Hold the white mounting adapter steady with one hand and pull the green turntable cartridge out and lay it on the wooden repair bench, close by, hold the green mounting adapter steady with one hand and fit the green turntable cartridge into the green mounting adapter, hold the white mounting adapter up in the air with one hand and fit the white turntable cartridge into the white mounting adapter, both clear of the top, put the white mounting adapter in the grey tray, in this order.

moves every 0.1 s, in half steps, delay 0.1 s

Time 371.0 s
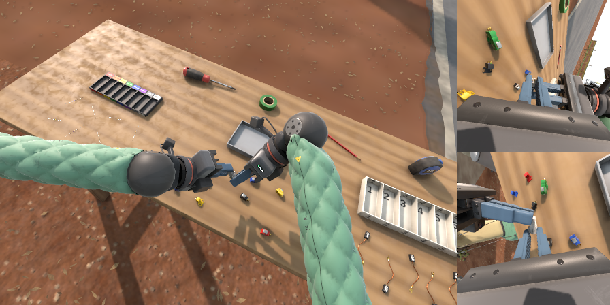C558 R520639315444582485548546574014e548603196 L516635321573557538556419514009e349611305

hold
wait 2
R500492497
R508488497
R518480494
R530476489 L498498501497498500500
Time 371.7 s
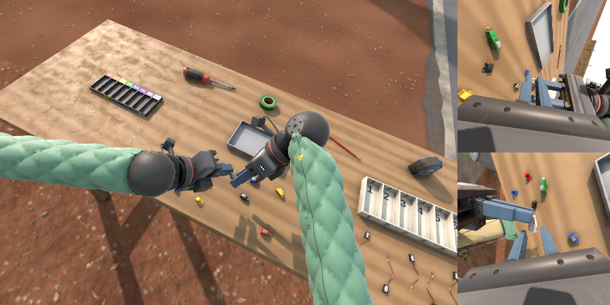C558 R521638315445582485548546574029e548603196 L516635321573557538556418514009e349611305

R546472484 L503500508492496499500
R556472481 L510502515482490499500
R554474481 L519506528464482500500
R545476483 L529510541449472500500
R529484488 L537514550439462500500
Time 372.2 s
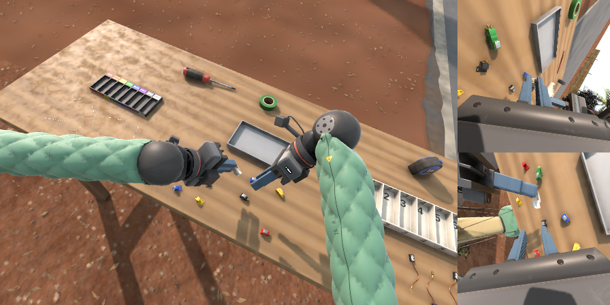C558 R534632311445582485548546574029e551599193 L519637326570563533554423534009e353611304

R511490494 L538516554436458502500
R499496498500500500500 L539514556438454505500
L539514556438450508500
L540514555442448510500
L539514556445448510500e633460452
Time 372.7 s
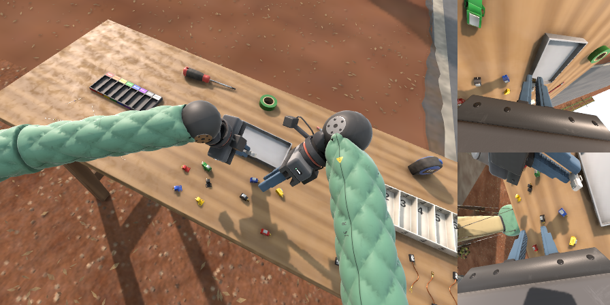C558 R537631310444582485548546574029e552598192 L531643342555582516527465590009e380610296

R496494498 L534510550451450513500
L529508543459456512500
L519510531470464511500
L510512520479474509500
L500514510491486505500
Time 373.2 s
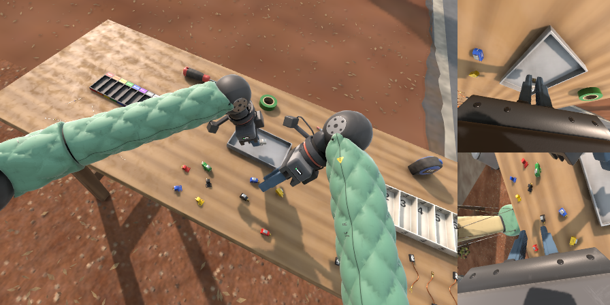C558 R537631310444582485548546574029e552598192 L538647352544590504496498600009e402600287

L497516502497494502500
L494520499
L496514495
L493508495
L495502497
